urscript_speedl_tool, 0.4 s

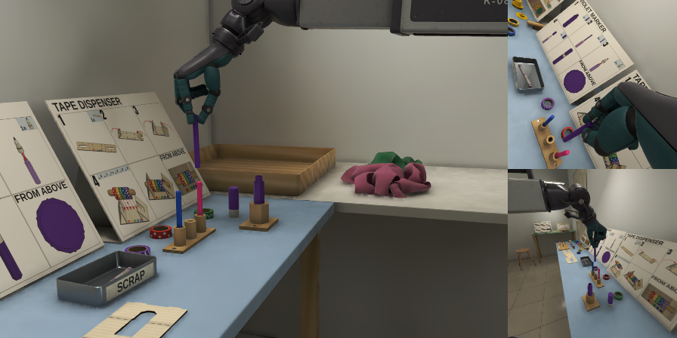R -106 83 1027, -1 100 1, -98 0 -21, 0, tips 15 40 122, 24 60 122, 6 51 122, -8 30 72, -17 31 64. Base. Camera 1117, 0 17 98, 100 1 0

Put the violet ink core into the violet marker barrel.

speedl(in_tool([-0.090, -0.186, -0.012, 0.00, 0.00, -0.27]), a=5)
rq_move(255)
set_thumb([0.002, -0.003, 0.002])
set_index([0.001, 0.003, 0.000])
set_middle([0.000, 0.001, 0.004])
set_ring([-0.001, 0.000, 0.003])
set_little([-0.001, 0.000, 0.002])
set_base([0.000, 0.000, 0.000])
